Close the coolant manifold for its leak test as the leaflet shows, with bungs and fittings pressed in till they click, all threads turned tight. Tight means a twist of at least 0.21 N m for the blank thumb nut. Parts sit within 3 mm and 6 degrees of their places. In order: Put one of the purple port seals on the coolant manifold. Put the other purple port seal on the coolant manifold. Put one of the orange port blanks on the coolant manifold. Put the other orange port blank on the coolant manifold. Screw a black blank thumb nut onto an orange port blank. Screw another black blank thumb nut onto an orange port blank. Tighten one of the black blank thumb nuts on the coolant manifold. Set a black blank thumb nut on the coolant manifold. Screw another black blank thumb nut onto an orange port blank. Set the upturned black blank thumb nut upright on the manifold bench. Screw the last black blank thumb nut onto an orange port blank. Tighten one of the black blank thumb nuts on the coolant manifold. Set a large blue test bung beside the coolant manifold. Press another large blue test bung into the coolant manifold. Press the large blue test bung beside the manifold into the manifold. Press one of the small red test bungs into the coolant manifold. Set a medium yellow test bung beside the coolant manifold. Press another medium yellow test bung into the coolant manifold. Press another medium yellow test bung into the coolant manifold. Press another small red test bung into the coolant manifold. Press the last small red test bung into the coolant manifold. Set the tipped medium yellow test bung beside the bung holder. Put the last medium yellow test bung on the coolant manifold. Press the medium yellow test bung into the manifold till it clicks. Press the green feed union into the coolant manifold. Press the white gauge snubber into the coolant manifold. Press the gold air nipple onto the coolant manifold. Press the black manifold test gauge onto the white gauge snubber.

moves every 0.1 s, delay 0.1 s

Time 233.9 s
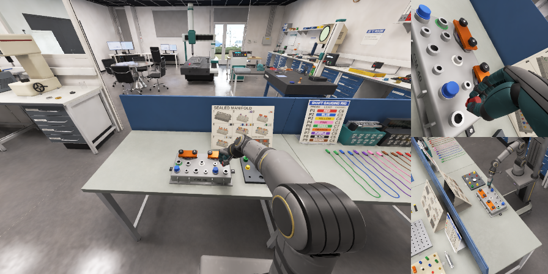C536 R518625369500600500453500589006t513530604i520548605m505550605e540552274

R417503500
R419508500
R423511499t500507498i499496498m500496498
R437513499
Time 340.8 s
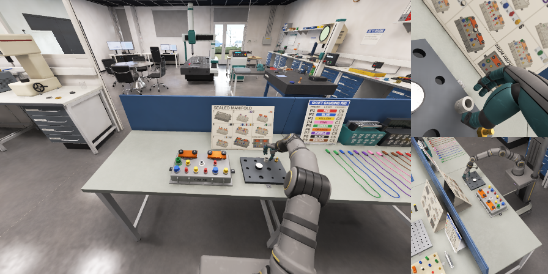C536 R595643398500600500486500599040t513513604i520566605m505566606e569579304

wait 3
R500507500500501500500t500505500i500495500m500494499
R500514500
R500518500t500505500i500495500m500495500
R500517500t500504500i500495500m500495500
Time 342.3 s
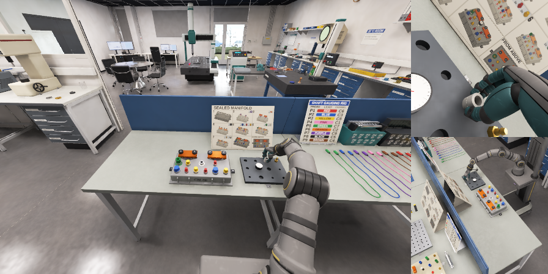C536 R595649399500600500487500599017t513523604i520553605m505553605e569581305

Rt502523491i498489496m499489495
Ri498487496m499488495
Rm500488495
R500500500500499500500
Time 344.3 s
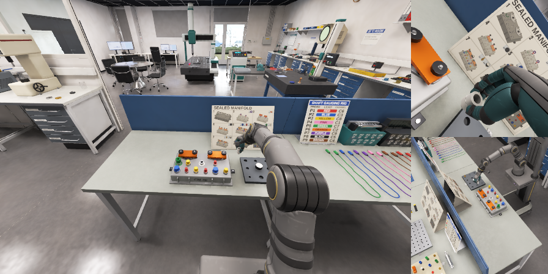C536 R546623391500600500487500599014t513525604i521553606m505551605e547560290

R410501486
R411507486
R414511487
R421513488
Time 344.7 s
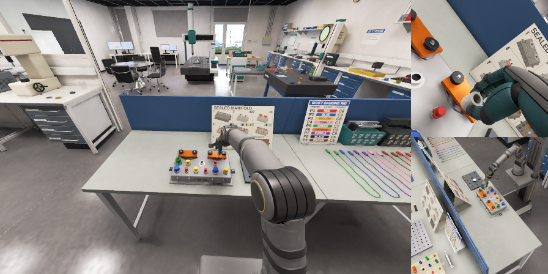C536 R517623387500600500487500599014t513525604i521553606m505551605e537558286

R440516491
R461518494
R481515497
hold
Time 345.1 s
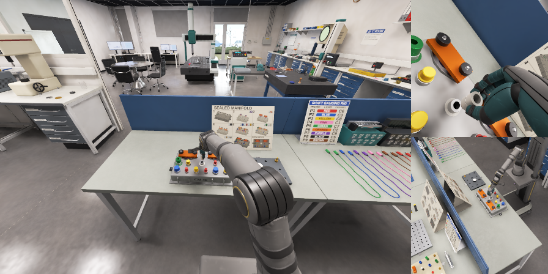C536 R497629384500600500487500599014t513525604i521553606m505551605e528560287

Rt504521492i497486494
hold
hold
hold
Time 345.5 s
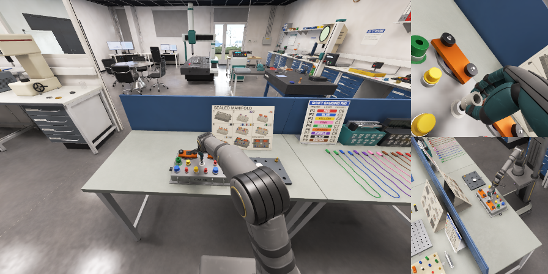C536 R497630384500600500487500599014t514525604i520553605m505551605e528560287

hold
R502499500
hold
hold
hold
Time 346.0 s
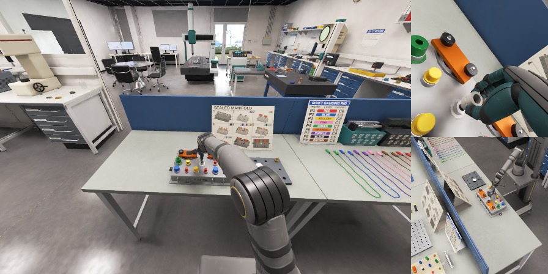C536 R497630384500600500487500599014t514525604i520553605m505551605e528560287

R503502500502500500500
R504504499504500500500m500491496
R504505500505500500500
R502505500
R502505502
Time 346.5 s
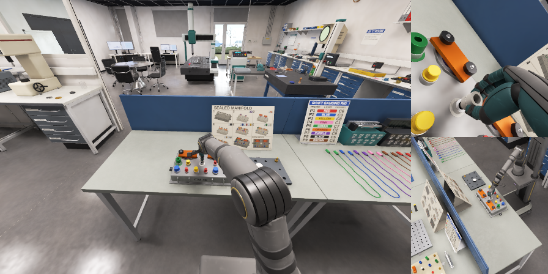C536 R498631384500600504487496599014t514525604i520553605m506551605e528559286

R502506502
R502506501
R501507500
R501509499t502521493
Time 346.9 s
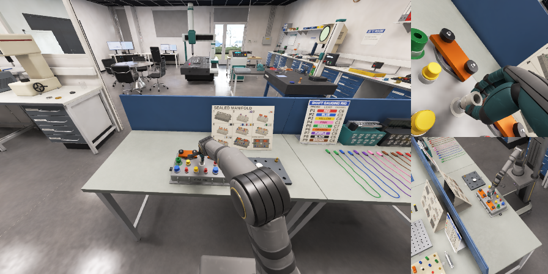C536 R498633384500600505487495599014t514525604i520553605m506551605e527560286

R500510499
R500511499
R500512499
R500513499
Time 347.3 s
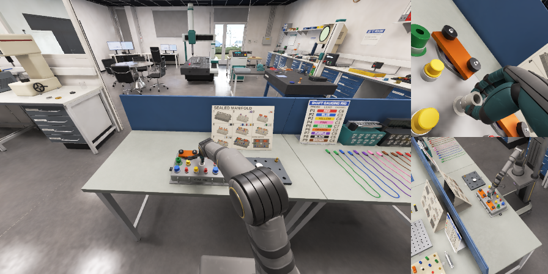C536 R498635384500600506487494599014t514524604i520553605m506551605e527560287

R500511499
R501504500t501522491i498488496m499490495
R501498500
R501497501
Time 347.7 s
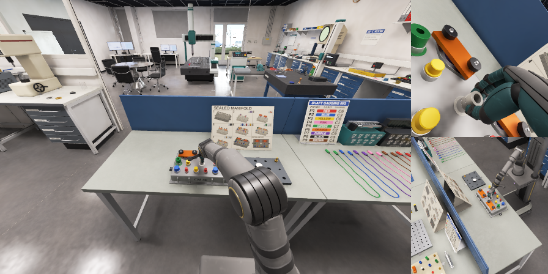C536 R498635384500600506487494599014t514525604i520553605m505551605e526560287

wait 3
R501498500500500500500t502516495i498490497m500492497
Rt500506499i499497499m500497499
R501497500t500499500i500501500m500501500
R502496500i500501500m500502500
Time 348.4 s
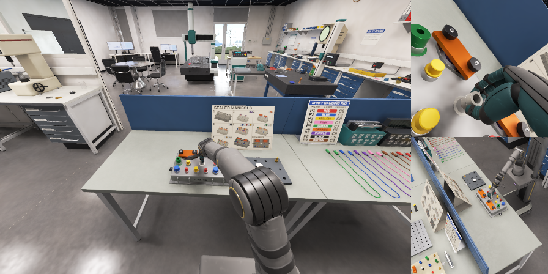C536 R498635384500600505487495599015t513525604i520554605m505551605e527560287

R503488500t500499500i500502500m500502500
R507480501t500498500i500502500m500503500
R525475503500501500500t500495500i500505500m500507500
R547475506499502500500t500491500i500508500m500511500
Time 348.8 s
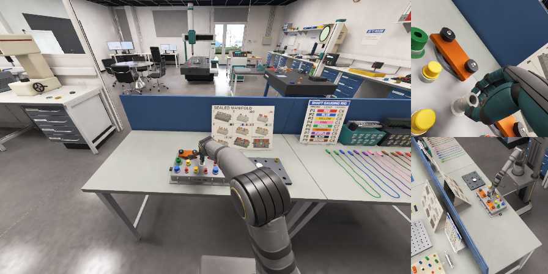C536 R499631384500600505487495599021t513522604i520557605m505554605e529559286

R568479509499503500500t500493500
R581484510499503500500
R588490511499504500500
R590495511499504500500
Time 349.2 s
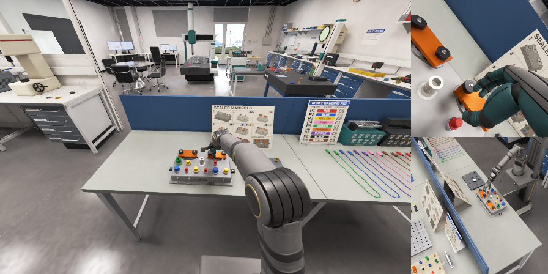C536 R516625386500600504490496599036t513515604i520564605m505564605e535557285

R591500511499504500500
R591506511499504500500
R591512511499504500500
R589517511499504500500
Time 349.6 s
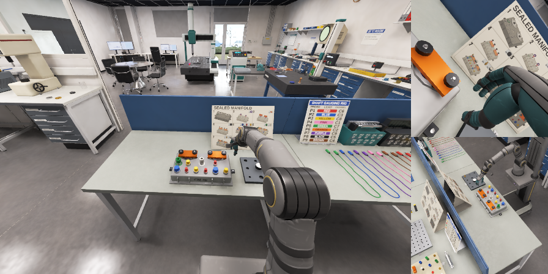C536 R544624390500600503494497600037t513514604i520564605m505564605e544558287

R589521511499504500500
R587524511499504500500
R587526511499504500500
R585528510500504500500
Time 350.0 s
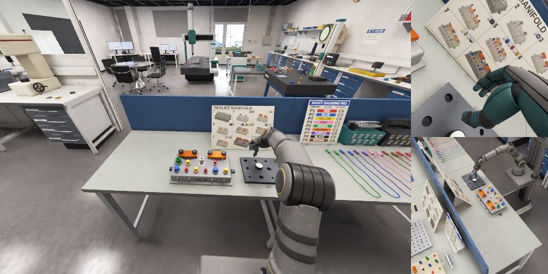C536 R576631394500600501499499600037t513514604i520564605m505564605e558566296

R582529509500504500500
R576529508500504500500
R561524507
R545519505500502500500
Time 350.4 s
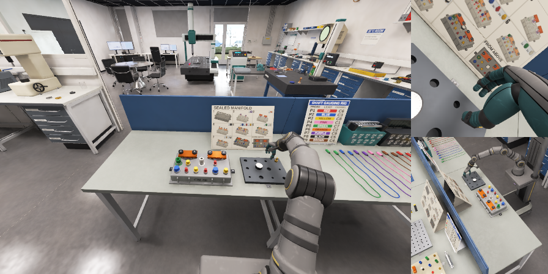C536 R599639397500600500502500600037t513514604i520564605m505564605e568576302

R527511503
hold
hold
hold
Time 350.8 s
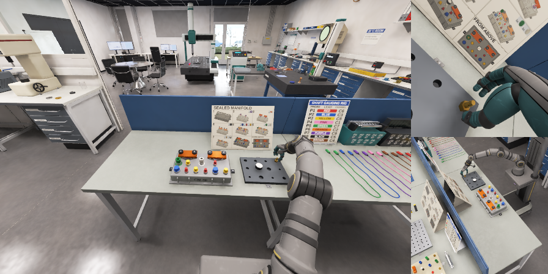C536 R611644398500600500504500600037t513514604i520564605m505564605e574585305

hold
hold
hold
hold
R499500500
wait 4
R500506500t500505500i500494500m500495500
